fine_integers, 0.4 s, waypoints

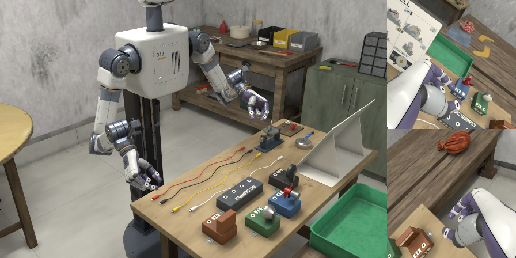R 493 -383 230, 59 52 -62, 48 -84 -25, 8, tips 15 30 124, 15 64 125, 6 44 74, -10 40 66, -22 39 59. L 504 142 290, 49 -70 -51, -73 -65 20, 11, tips 15 -29 124, 15 -65 125, 6 -44 74, -10 -40 66, -21 -39 60. Base. Camera 1298 -981 937, -64 62 -46, 70 72 -2
49291,-38317,23016,-24470,-4921,-10433,828,1515,3037,12356,1521,6354,12509,619,4376,7420,-967,4030,6551,-2155,3919,5921,50419,14163,29006,21783,-8326,11022,1065,1499,-2854,12429,1517,-6488,12518,631,-4351,7449,-972,-4026,6597,-2125,-3915,5951,0,0,0

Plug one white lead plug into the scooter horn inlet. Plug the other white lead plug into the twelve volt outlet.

47966,-23123,16676,-27629,-5226,-8969,1125,1503,2833,12399,1485,6562,12526,612,4365,7440,-975,4048,6521,-2113,3918,5903,46928,15572,18333,26825,-6091,10065,1103,1495,-2804,12418,1488,-6563,12526,622,-4353,7476,-1048,-4035,6563,-2062,-3918,5914,0,-8,-1
